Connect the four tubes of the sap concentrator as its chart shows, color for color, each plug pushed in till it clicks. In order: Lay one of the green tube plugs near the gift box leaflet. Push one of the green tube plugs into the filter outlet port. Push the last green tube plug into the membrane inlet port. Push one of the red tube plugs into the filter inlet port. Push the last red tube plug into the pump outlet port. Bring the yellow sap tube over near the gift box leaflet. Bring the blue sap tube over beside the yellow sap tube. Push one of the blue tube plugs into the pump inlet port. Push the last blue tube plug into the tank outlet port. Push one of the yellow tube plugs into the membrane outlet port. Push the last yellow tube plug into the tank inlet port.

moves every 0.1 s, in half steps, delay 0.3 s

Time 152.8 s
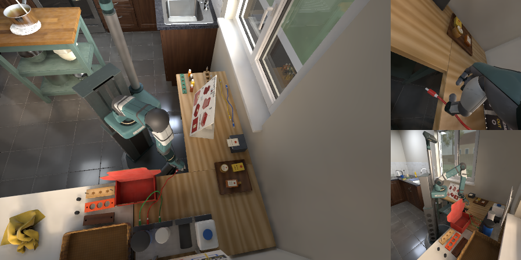C563 R482804327483597483593509463016t517525606i517568608m506544574e467662339

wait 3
R500522504493500492500t500501500i500498500
R497546510487502482500t500505499i501495498m500500498
R495560513486502476500t500502499i500498499m499500500
R495564513484502475500t500500501i500501500m500500501
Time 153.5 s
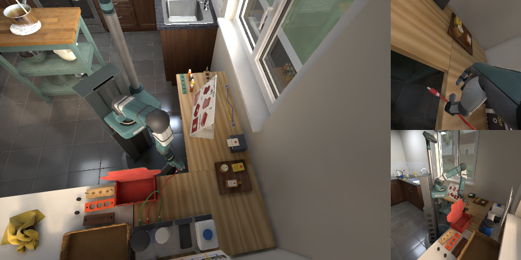C563 R482805327484597482593508463016t517525606i517568608m506544574e468665339

R496564507484500480500t500498501m500500501
R498562499485500485500
R500550491
R501536489496500498500t500505500i500496501
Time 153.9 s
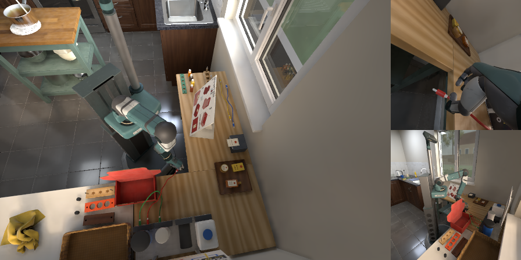C563 R482818329500596472592489462013t517527606i518566607m506544574e475688333

R502520492
R499510497i500495500
R499502497500500500500t500502500i501495500
R499502497i501495500
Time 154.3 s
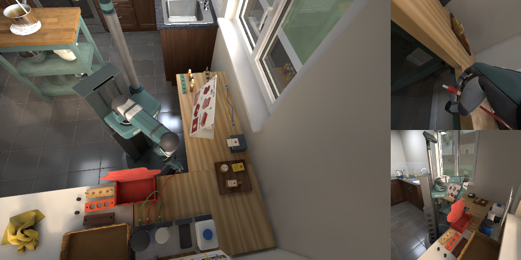C563 R482828327504594467591483463011t517529607i518565608m506544574e476700332

Rt500502500i501495500
R500502500t500503500i500495500
Rt500500499i500499499
Rt501503497i501496497m500500499
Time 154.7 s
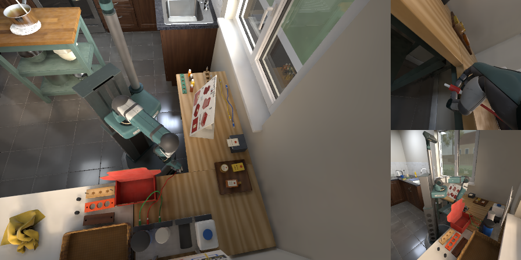C563 R482829327504594466591483463005t517532607i518560608m506544574e476700331

Rt501507496i501493495m500500497
R500500500500500500500t501510495i501491495
R500496500t500507497i501492496m500500497
R504474502505502503500t500505498i501494498m500500497
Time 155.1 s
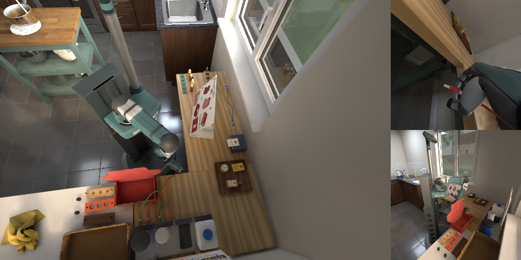C563 R482829327504594466591482463003t518533606i519558607m506544574e476700331

R509450500513504505500t500504499i501495499m500500497
R522432489524512506500m500500497
R536424472532522508500m500500497
R555436446542532512500i501494497m500500497
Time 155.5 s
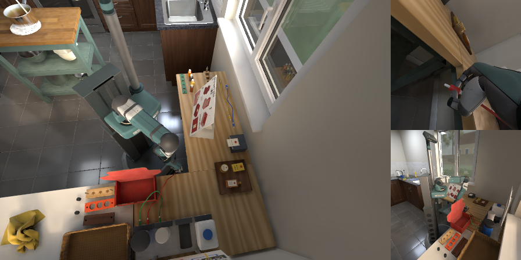C563 R483825327503595469591485462002t518534606i518557608m506544569e476692332

R569452424545540513500t501506497i501493496m500500497
R570456411544548511500t501507496i502492495m500500497
R562454409540554506500t501508496i502491495m500501498
R547450407531560497500t501509495i502490494
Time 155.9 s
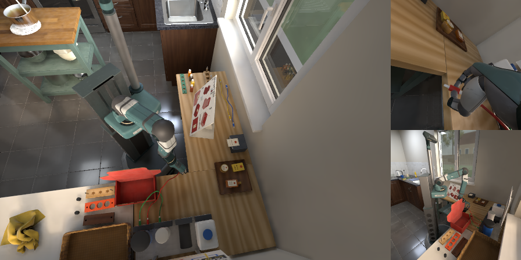C563 R492811320493600495582503443002t518534606i519557608m506544566e468668336

R532448408524562490500t501510495m500501499
R519448412518564485500
R511448414513564480500i500490494
R501444420509564475500
